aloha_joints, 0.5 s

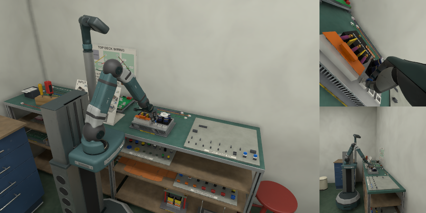R joints -72 20 126 -7 -19, 217 483 86, 21 4 -98, 6 100 5, 0, tips 16 38 124, 16 55 126, 7 45 62. Torso joints 608. Base. Camera 676 -729 867, -29 84 -45, 94 35 4
[-1.249, 0.344, 2.199, -0.128, -0.324, 0.00, 0.016, 0.038, 0.124, 0.016, 0.055, 0.126, 0.007, 0.045, 0.062, 0.608, 0.000, 0.000, 0.000]

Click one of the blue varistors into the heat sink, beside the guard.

[-1.247, 0.381, 2.199, -0.164, -0.325, 0.00, 0.018, 0.046, 0.122, 0.018, 0.046, 0.123, 0.007, 0.045, 0.062, 0.608, 0.000, 0.000, 0.000]
